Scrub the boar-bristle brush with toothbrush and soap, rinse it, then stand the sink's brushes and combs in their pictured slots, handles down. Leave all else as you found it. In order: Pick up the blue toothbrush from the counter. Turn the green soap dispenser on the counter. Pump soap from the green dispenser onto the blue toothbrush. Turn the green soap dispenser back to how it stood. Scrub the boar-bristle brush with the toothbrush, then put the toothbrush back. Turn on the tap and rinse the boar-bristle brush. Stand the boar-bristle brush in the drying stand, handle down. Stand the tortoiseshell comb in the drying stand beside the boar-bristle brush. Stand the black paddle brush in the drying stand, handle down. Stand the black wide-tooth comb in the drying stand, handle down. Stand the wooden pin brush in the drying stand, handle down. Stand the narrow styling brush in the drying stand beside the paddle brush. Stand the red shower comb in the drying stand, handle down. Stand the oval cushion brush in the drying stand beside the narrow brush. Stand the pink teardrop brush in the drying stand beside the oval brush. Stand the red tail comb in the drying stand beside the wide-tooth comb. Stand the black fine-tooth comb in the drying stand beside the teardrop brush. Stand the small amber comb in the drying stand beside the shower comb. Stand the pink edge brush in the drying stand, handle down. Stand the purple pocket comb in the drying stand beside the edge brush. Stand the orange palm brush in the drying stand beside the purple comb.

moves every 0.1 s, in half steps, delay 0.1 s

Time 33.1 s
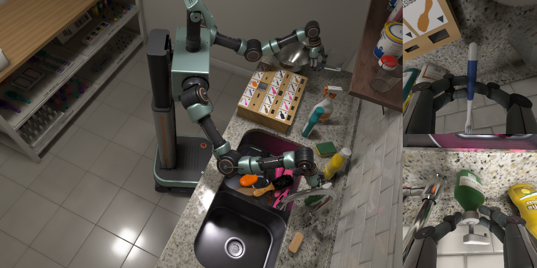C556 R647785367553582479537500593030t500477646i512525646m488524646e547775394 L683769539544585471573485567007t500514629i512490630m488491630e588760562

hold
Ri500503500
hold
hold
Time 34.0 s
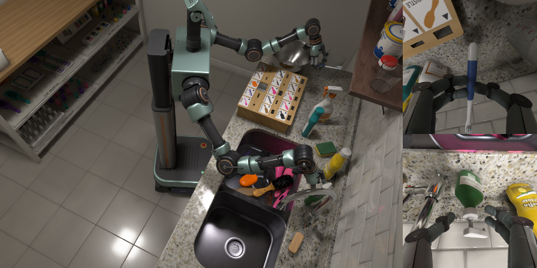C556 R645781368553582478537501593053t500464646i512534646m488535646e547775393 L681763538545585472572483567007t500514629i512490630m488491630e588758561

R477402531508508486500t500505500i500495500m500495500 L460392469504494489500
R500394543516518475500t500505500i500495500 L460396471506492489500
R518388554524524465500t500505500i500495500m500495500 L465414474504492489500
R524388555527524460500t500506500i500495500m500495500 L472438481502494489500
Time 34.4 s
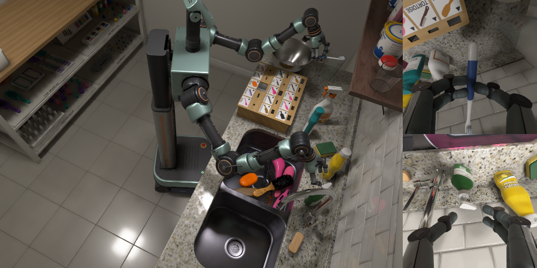C556 R642761374561577479544489589044t500469646i512530647m488531646e546770390 L673742531553582477567476570007t500514629i512490630m488491630e589753554

R525388557527524458500t500506500i500495500 L482468491501496494500
R523386557529524458500t500506500i500495500m500496500 L492486499
R519386558531520456500t500506500i500495500m500496500
R517386558531518456500t500506500i500495500m500496500
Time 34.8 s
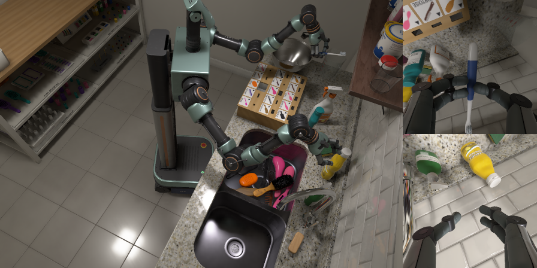C556 R648738385578560481550458576031t500476646i512524646m488526646e553767394 L671736529557580479565473571007t500514629i512490630m488491630e588751550

R515386558531514456500t500506500i500495500m500496500
R513388559531512456500t500506500i500495500m500496500
R507406550526506463500t500506500i500495500m500496500
R503428540521504472500t500506500i500495500m500496500
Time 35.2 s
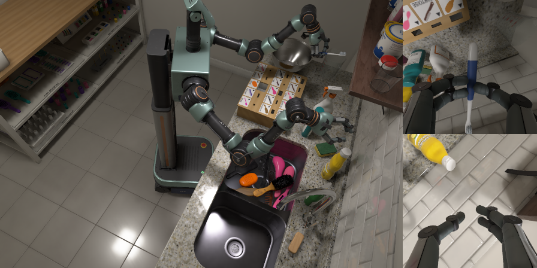C556 R652715397591537483540430559019t500483646i512518647m488521646e562764400 L671736529556580479565473571007t500514629i512490630m488491630e588751550

R500458522511502484500t500506500i500495500m500496500
Rt500506500i500495500m500496500
Rt500506500i500495500m500496500
Rt500505500i500495500m500496500
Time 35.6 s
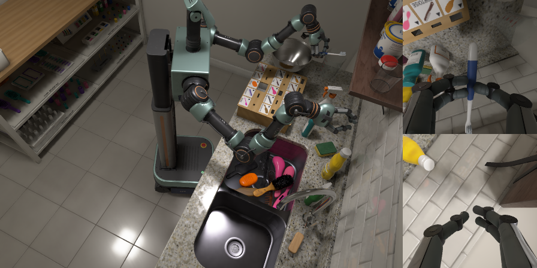C556 R653708400594529484533422553006t500491646i512513647m488516646e565763403 L671736529556580479565473571007t500514629i512490630m488491630e588751550

R496498503i500495500m500496500
Ri500495500m500496500 B500498497
Ri500495500m500496500 B501494487
Rm500496500 B501487472
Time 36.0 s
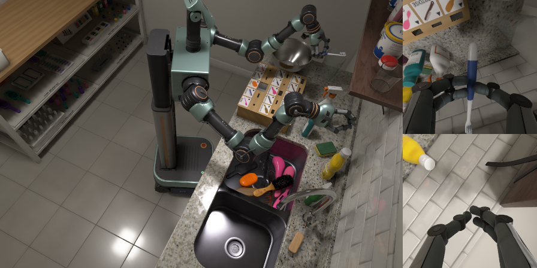C556 R652708400594529484533422553000t500495646i512507647m488512646e565763403 L671736528556580479565473571007t500514629i512490630m488491630e588751550

Rm500496500 B501480457
Rm500495500 B501473444
Rm500495500 B502469433
Rt500502499i500497499m500499500 B502466426
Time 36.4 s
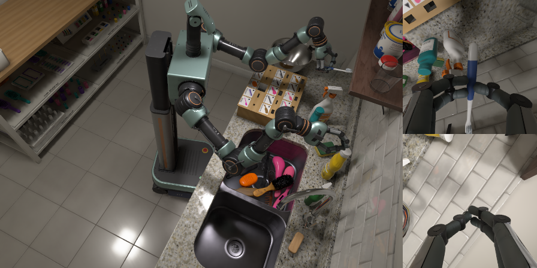C556 R636708371591529471540422549000t500494646i512505647m488507647e552763388 L672736497553580471574473562007t500514629i512490630m488491630e592751532

Rt500506497i500495498m500498498 B501465424
Rt500509495i500492496m500496497 B501464423
Rt500511495i500491496m500493497 B501466428
Rt500506497i500494498m500497499 B501469433
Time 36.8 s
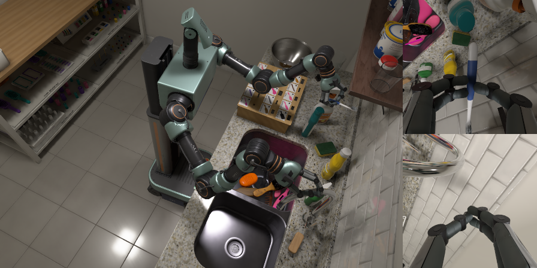C556 R601708328583529453549422539000t500497645i512504646m488505645e524763364 L663736443546580461585473544007t500514629i512490630m488491630e593751496

Rt500501499i500498499m500501500 B501474444
Ri500498499m500501500 B501480456
Rt500502499 B501487470
B500494485
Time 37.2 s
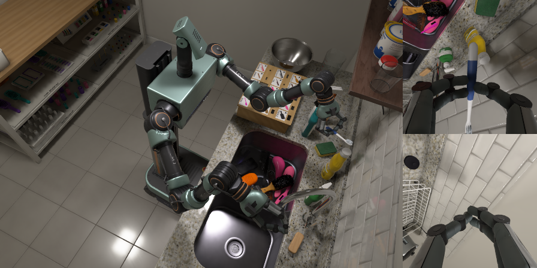C556 R574709304576529442554422531000t500496645i512504646m488506646e499763349 L651736409540580455591473532007t500514629i512490630m488491630e589751468

L501498508
hold
Rm500499500
hold
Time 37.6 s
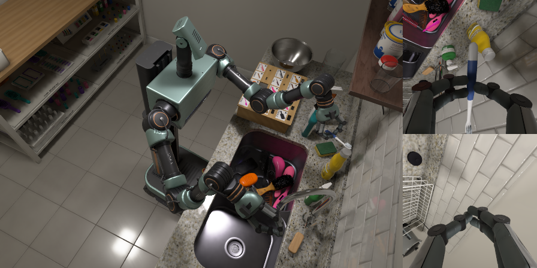C556 R570708303574529440555422530000t500496645i512504646m488506646e495763348 L650736405539580454592473530007t500514629i512490630m488491630e588751464

hold
hold
hold
hold
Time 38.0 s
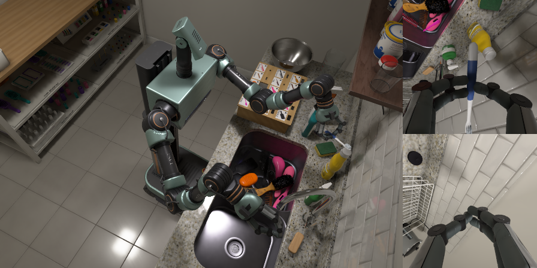C556 R569708301574529440555422530000t500496645i512504646m488506646e494763348 L649736404539580454592473530007t500514629i512490630m488491630e588751464

hold
hold
R513498516516498497500 L504528499503498506500
R532498531534496496500 L510564498506496513500
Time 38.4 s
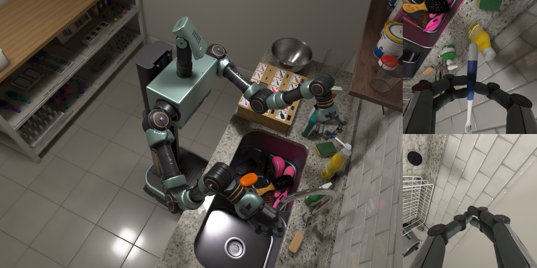C556 R569708302574530440555422530000t500496645i512504646m488506646e495763348 L649736405539580454592473530007t500514629i512490630m488491630e588751464

R556498549554494494500 L516606499510494523500
R570500560566494496500 L518628501513492526500
R575498568571494499500 L515638503515492526500
R572496570571496501500 L505638503515492526500
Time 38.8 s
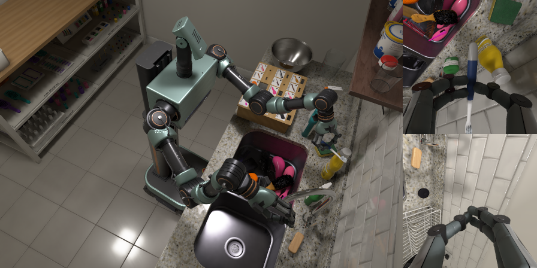C556 R581709312578547458551414499000t500496645i512504646m488506646e508756352 L652759404527589463593485532007t500514629i512490630m488491630e588755465

R570494573572498505500 L492642503514496524500
R570496573570500507500 L485634505512500522500
R573496576569502510500 L483616505511500518500
R571498579565506512500 L487584506508500513500
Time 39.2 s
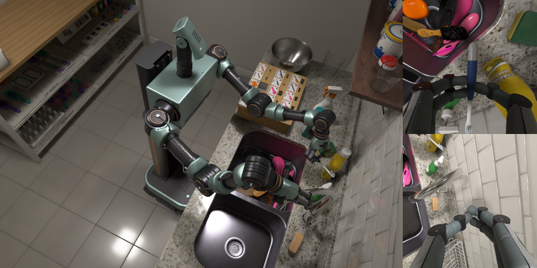C556 R597709326576564488554427457000t500496645i512504646m488506646e522743359 L651788404512595473594497533007t500514629i512490630m488491630e587762467

R568500585564508517500 L491546504
R562508586561510521500
R559522591555512523500
R560538595547514522500t500502499i500498499
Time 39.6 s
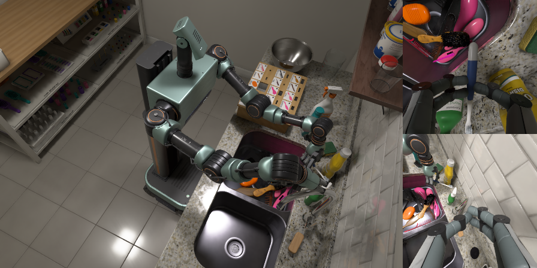C556 R611711344567572515558461428000t500496645i512504646m488506646e530730367 L650796405509597476594500533007t500514629i512490630m488491630e586765468

R563558590533516514500 L498498502
R568574583524518508500
R570588571521520502500i500497499
R570594558518524497500
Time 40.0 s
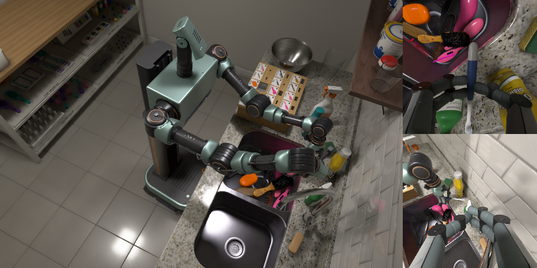C556 R625724361563574524551485415000t500496645i512504646m488506646e537733376 L650797405509597475594500533007t500514629i512490630m488491630e586765468

R566604541517532493500
R564608525514536487500
R557612514514540485500 Lt500485488
R552608505513540481500
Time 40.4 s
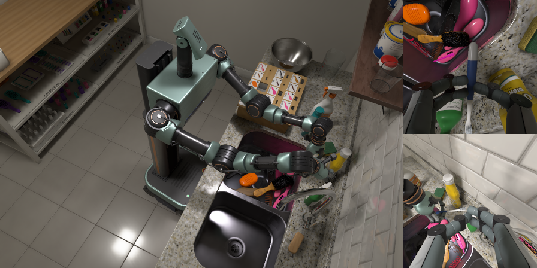C556 R640746368572567517530493405000t500496645i512504647m488506646e540751386 L650796405509597475594500533007t500514629i512490630m488491630e586765468

R540594499513534483500
R526572497512524486500
R512534498506512491500
hold
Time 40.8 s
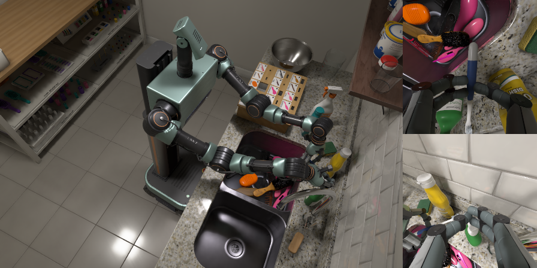C556 R648763368581558507508500400000t500496645i512504647m488506646e538767394 L650796405509597475594500533007t500514629i512490630m488491630e586765468

hold
hold
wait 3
R496498499
hold
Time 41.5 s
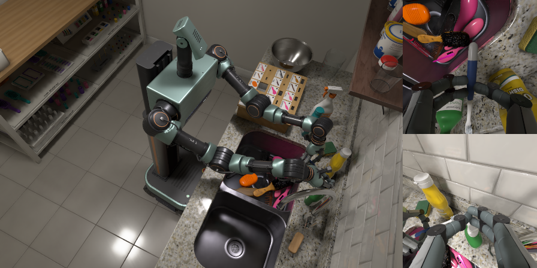C556 R648764368582558506508500400000t500496645i512504647m488506646e538769394 L650796405509597475594500533007t500514629i512490630m488491630e586765468

hold
hold
R498504502 L497496492500502500500
R498510502 L495496483
R498518502 L493496471500504500500
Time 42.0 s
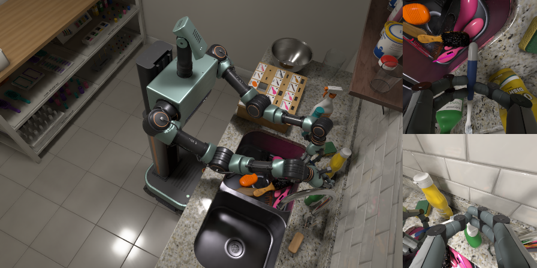C556 R648764367582558506508500400000t500496645i512504647m488506646e537769394 L650796404509597475594500533007t500514629i512490630m488491630e586765467

R500520500 L492498467500506500500
R500518500 L494496467500506500500
R498514500 L493496471500506500500
L494496477
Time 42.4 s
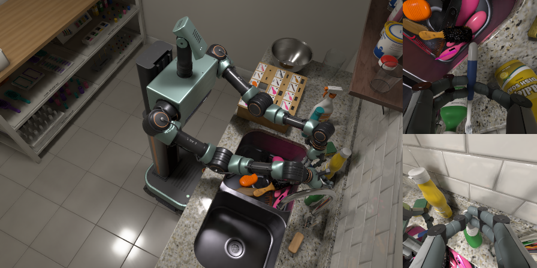C556 R649768367582558506508500400000t500496645i512504647m488506646e537771394 L649796398508597475596500530007t500514629i512490630m488491630e586758465

L493498485
hold
hold
R498498502
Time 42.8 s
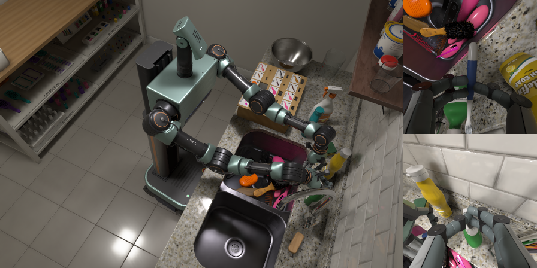C556 R649770367582558506508500400000t500496645i512504647m488506646e536772395 L648796393507597475596500528007t500514629i512490630m488491630e587752463

hold
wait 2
L496496503500502500500
L494496503
hold
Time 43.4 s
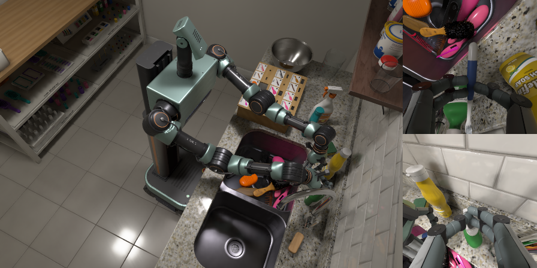C556 R649770367582558506508500400000t500496645i512504647m488506646e536771395 L648796393507597475596500528007t500514629i512490630m488491630e587752463

hold
hold
R496508501i500498499
R496520501
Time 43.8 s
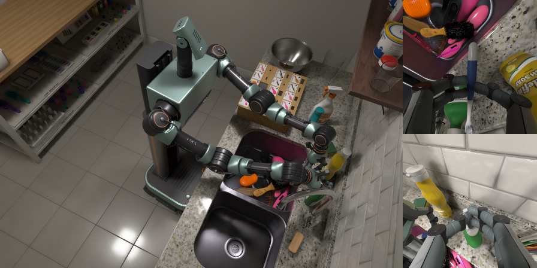C556 R649770367582558506508500400000t500496645i512504647m488506646e536771395 L648796393507597475596500527007t500514629i512490630m488491630e587752463

R498528500
R498532502502500500500
R498534502
R498534502
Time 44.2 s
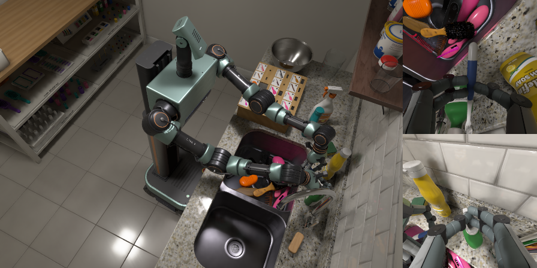C556 R649773367583556506508500400000t500496645i512504646m488505645e535773395 L648796394507597475596500527007t500514629i512490630m488491630e587752463

R498530500501500504500
L500500502
R498526502 L500500502
hold
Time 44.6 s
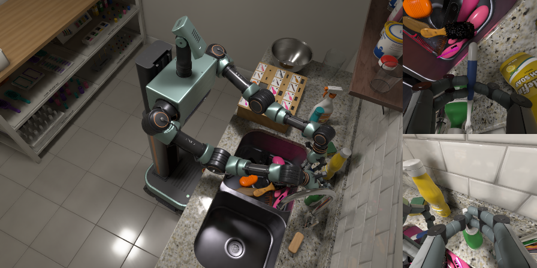C556 R649774367583555506508499400000t500496645i512504646m488505645e535774395 L648796394507597475596500527007t500514629i512490630m488491630e587751463

R498522502 L501498504
R498496502 L505500515
R498466502 L510500531
R496444503 L517500548500498500500
R493426505501498504500m500501500 L516490556497496505500
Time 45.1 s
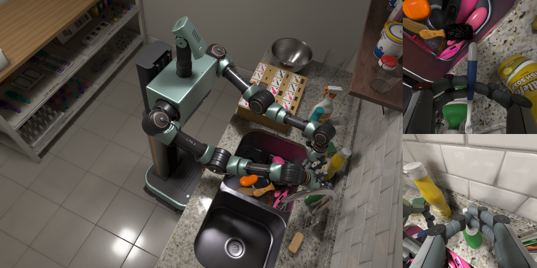C556 R649771367582557506508500400000t500496645i512504646m488505645e536772395 L649796396507597475596500527007t500514629i512490630m488491630e587754464

R470400514501488506500t500494501i500506500m500507501 L495468542487482519500
R446382518500478510500t500479502i500519501m500519502 L471444518476466535500
R432376516498474513500t500473501i500523501m500526501 L456432502472458546500
R428376509496474511500t500475500i500525500m500522500 L453430498471460550500
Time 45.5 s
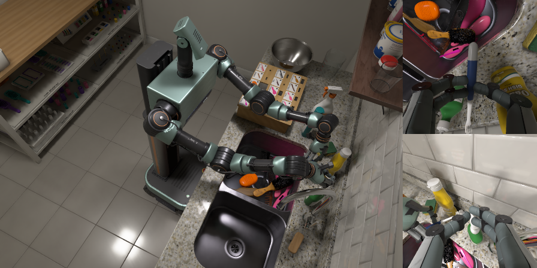C556 R644753369579560513515501401005t500489646i512510647m488513647e539763391 L649791404498595467591515538007t500514629i512490630m488491630e590761470

R426382493490476510500t500485499 L457432500471462550500
R424388473483480507500 L460432505471464552500
R422398449476486502500 L459430511474468556500
R422410427469492499500 L458428516474472560500
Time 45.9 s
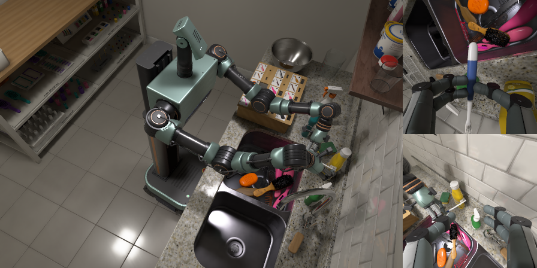C556 R629729368572567520531496405051t500465646i512533647m488534647e539748383 L640777403479582446566552554007t500514629i512490630m488491630e593764475

R424424408463496497500 L459428520477478561500
R429442403456500494500 L459430522481482562500
R429454399450502493500 L456428528485488564500
R428462397444502492500 L453426533488492567500
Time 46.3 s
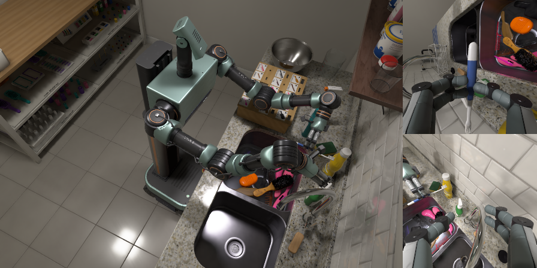C556 R614713351572569506534472410053t500464646i512535647m488535647e535739373 L632762407460559430528581552007t500514629i512490630m488491630e596767483

R427472399442502492500 L452424535494498566500
R428480403438502495500 L452428535497502562500
R424484404435502498500 L455438533501506553500
R423488410433502500500 L466456525503506540500
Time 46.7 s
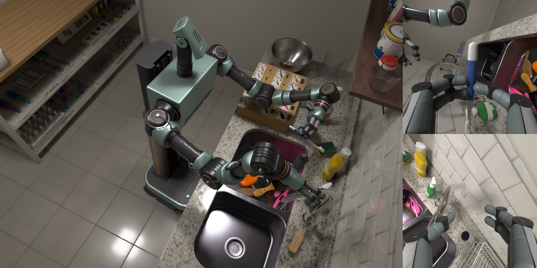C556 R599707330575562477531436430053t500464646i512535647m488535647e528742364 L622746413441533426487586549007t500514629i512490630m488491630e598770489

R422492417431504502500 L480474514502504522500
R421494421430504505500 L493490505499502508500
R419494425428504509500
R420496431429506513500
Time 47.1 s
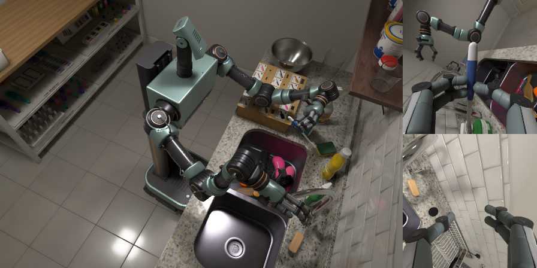C556 R583705311573545449532411467053t500464646i512535647m488535647e516753356 L618740417434523429473582551007t500514629i512490630m488491630e598771490

R433496445439506513500
R448496461453506513500
R472496481475504507500
R489498496
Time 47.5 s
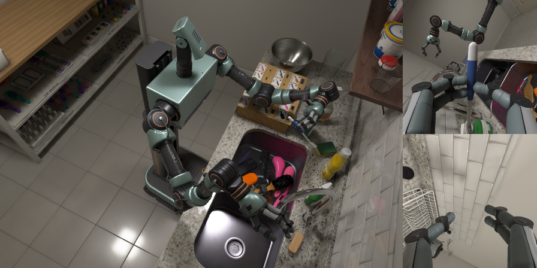C556 R569704299568526431540409505053t500464646i512535647m488535647e501762350 L618740416434522429473582551007t500514629i512490630m488491630e598771490

hold
hold
hold
hold
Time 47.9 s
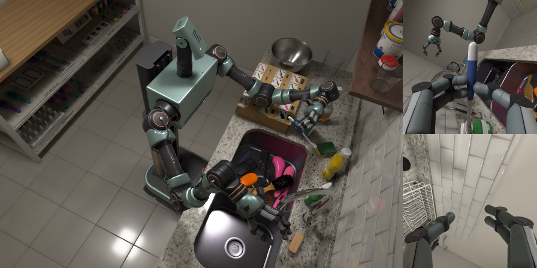C556 R567704298567524429541409508053t500464646i512535647m488535647e499763349 L618740417434522429473582551007t500514629i512490630m488491630e598771490

L496498503 B500502503
B499506513
B498514529
B497521544
B496528556
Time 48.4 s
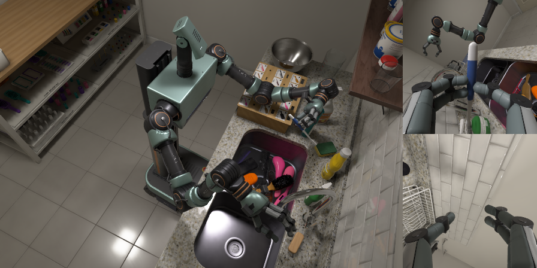C556 R574705302569524432541409509053t500464646i512535647m488535647e505763352 L620740422436523426471582550007t500514629i512490630m488491630e598771497

B495532566
B495536574
B495536575
B494536577
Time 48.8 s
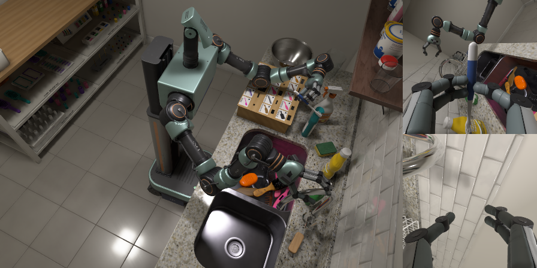C556 R610704334580524446539409517053t500464646i512535647m488535647e532763369 L634740461450522416463582544007t500514629i512490630m488491630e598771528

B494534572
B495531566
B496526555
B497519542
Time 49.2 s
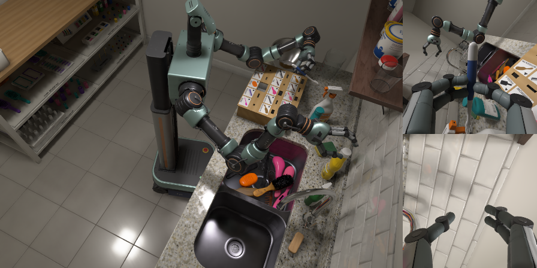C556 R642704377590524463534409524053t500464646i512535647m488535647e559763395 L639740506469522408454582535007t500514629i512490630m488491630e590771564

B498513528
hold
hold
hold
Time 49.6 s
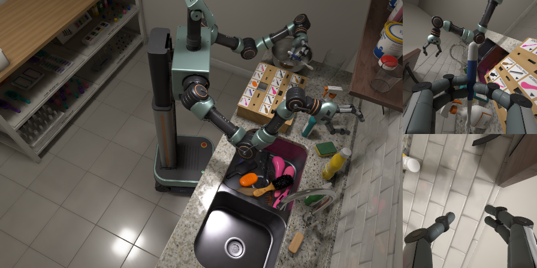C556 R653703397593524471532409528053t500464646i512535647m488535647e568763407 L638740525477522405451582531007t500514629i512490630m488491630e585771579

hold
hold
hold
hold
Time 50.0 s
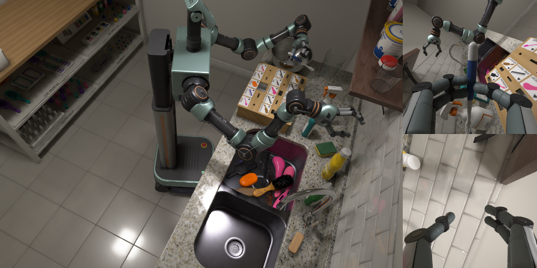C556 R653704395593524471532409527053t500464646i512535647m488535647e568763407 L638740523477523405452582531007t500514629i512490630m488491630e585771578

hold
hold
R494520491492496510500 L496502511493494516500
R493546483482492524500 L496504523486488533500
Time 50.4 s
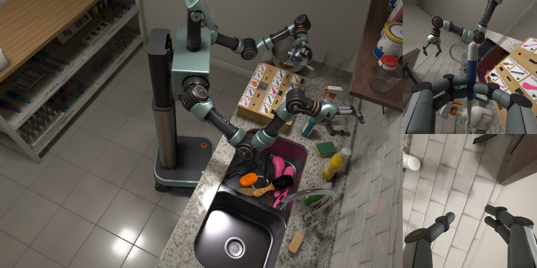C556 R653704395593524471532409527053t500464646i512535647m488535647e568763407 L638740524477522405452582531007t500514629i512490630m488491630e585771578

R489574474470486536500 L495510538477482553500
R486590466463480543500 L494510544469480567500
R483600460462476548500 L494512548467480575500
R482600459466476547500 L494508546467482573500
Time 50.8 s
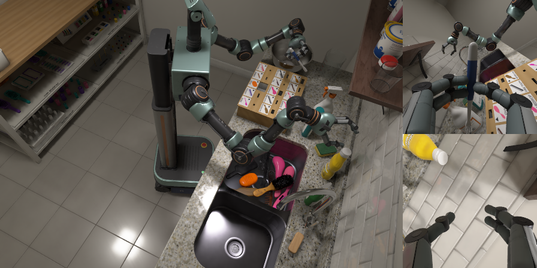C556 R651718390588540474548425546053t500464646i512535647m488535647e562765401 L638742530484502401424563514007t500514629i512490630m488491630e578780585

R480602459466474547500 L495508540473486562500
R478604459468472547500 L496508531478490547500
R476602460469470542500 L497502517486496525500
R476602460471468542500
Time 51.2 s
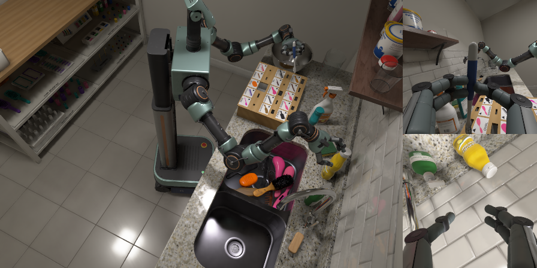C556 R647740382575562477557458571053t500464646i512535647m488535647e554767394 L638743538499479402403525496007t500514629i512490630m488491630e567790593

R474604458471466542500
R474600458473466540500
R477584465477472533500
R479562475484478523500 L496498503500500500500
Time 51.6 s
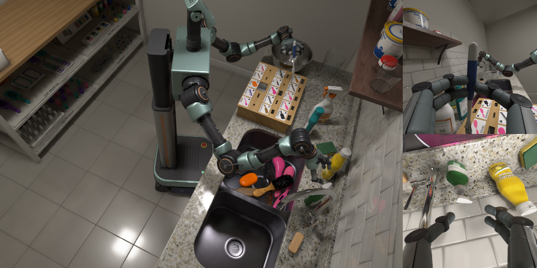C556 R642762373560577479545489588053t500464646i512535647m488535647e547769391 L638743538500477403402521495007t500514629i512490630m488491630e566791594

R488532490492488512500
R493510497497496505500
hold
hold
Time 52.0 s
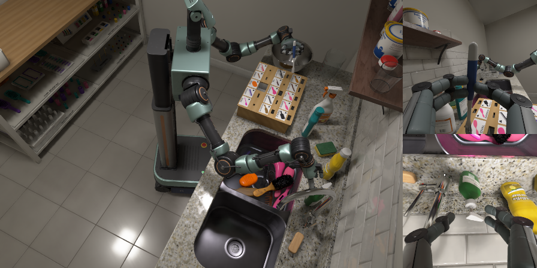C556 R639771369553582479537500593053t500464646i512535647m488535647e545771390 L638743538500477403402521495007t500514629i512490630m488491630e566791594

hold
hold
L498498500
R498496502 L500498502
hold
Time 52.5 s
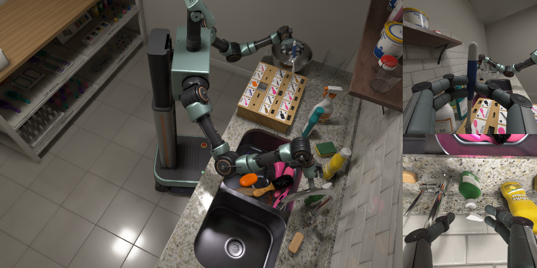C556 R639771370553582479537500593053t500464646i512535647m488535647e545771391 L638743538500477403402521495007t500514629i512490630m488491630e566791594

hold
R496498503
hold
R500504500
R508518497
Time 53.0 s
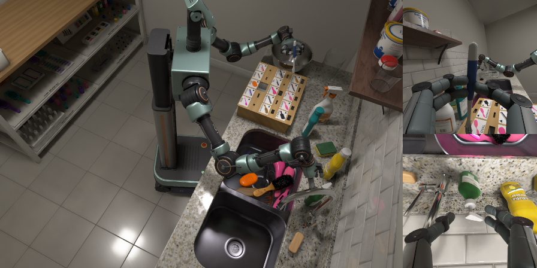C556 R639771370553582479537500593053t500464646i512535647m488535647e545771391 L638743539500477403402521495007t500514629i512490630m488491630e566791594

R517532495
R523540492
R523540492
R521536492
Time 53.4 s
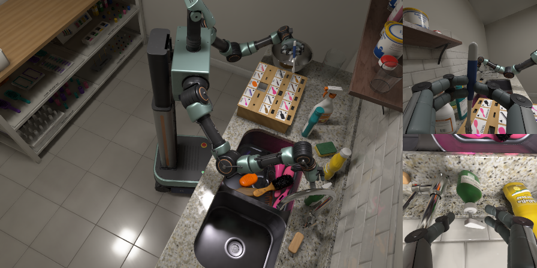C556 R643777369553582479537500593053t500464646i512535647m488535647e546773393 L638743539500477403402521495007t500514629i512490630m488491630e566791594

R515526495
R511518496
R506510499
hold
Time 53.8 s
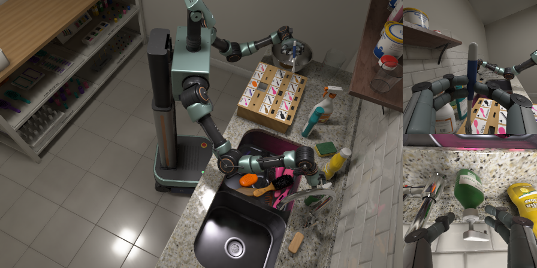C556 R647784367553582479537500593053t500464646i512535647m488535647e548775395 L638743539500477403402521495007t500514629i512490630m488491630e566791594

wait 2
Rt500505500i500495500m500495500
hold
R498498500t500505500i500495500m500495500
Rt500505500i500495500m500495500
